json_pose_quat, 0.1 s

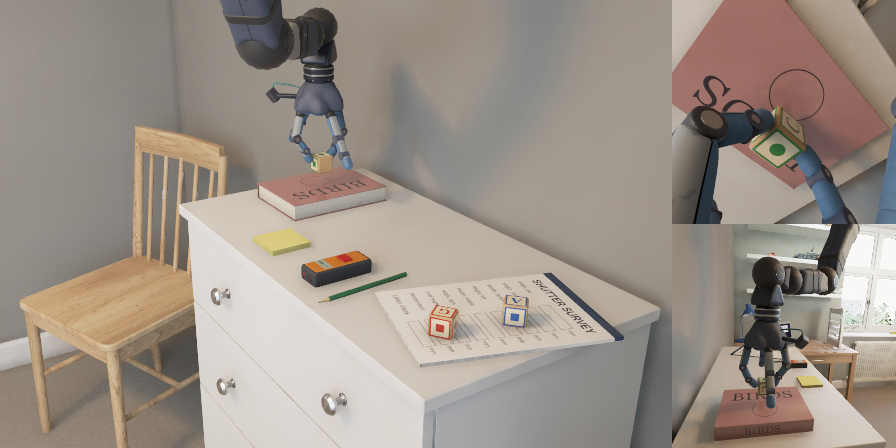R 170 413 95, 0 0 -100, 89 46 0, 30, tips 0 -23 147, 108 0 135, 0 24 147, -105 0 137. Base. Camera 69 -1095 556, 8 92 -38, 100 -9 0
{"arm": {"position": [0.170, 0.413, 0.095], "rotation": [0.001, -0.518, -0.855, 0.000], "gripper": 0.030, "thumb": [0.000, -0.023, 0.147], "index": [0.108, 0.000, 0.135], "middle": [0.000, 0.024, 0.147], "ring": [-0.105, 0.000, 0.137]}, "base": [0.000, 0.000, 0.000]}

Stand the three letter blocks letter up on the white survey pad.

{"arm": {"position": [0.174, 0.405, 0.096], "rotation": [0.001, -0.515, -0.857, 0.000], "gripper": 0.016, "thumb": [0.000, -0.019, 0.145], "middle": [0.000, 0.019, 0.145], "ring": [-0.109, 0.000, 0.134]}}
